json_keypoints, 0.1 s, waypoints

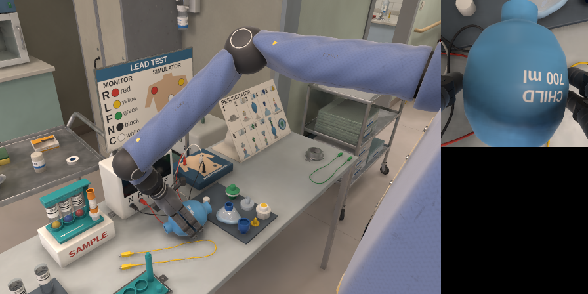R 747 31 55, -6 -51 -86, -98 19 -5, 115, tips 0 -70 177, 15 68 178, -15 68 178. Base. Camera 31 584 862, 61 -61 -50, -69 -72 2
{"arm": {"points": [753.6, 92.2, 158.2, 812.9, 17.6, 58.8, 680.6, 43.9, 51.8], "thumb": [0.0, -69.5, 176.6], "index": [15.2, 67.6, 178.0], "middle": [-15.2, 68.4, 178.5]}, "base": [0.0, 0.0, 0.000]}

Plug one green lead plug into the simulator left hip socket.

{"arm": {"points": [753.6, 91.4, 158.8, 807.6, 19.2, 58.2, 686.1, 43.2, 52.2], "thumb": [0.0, -65.1, 176.7], "index": [15.2, 62.3, 178.0], "middle": [-15.2, 62.2, 178.4]}}
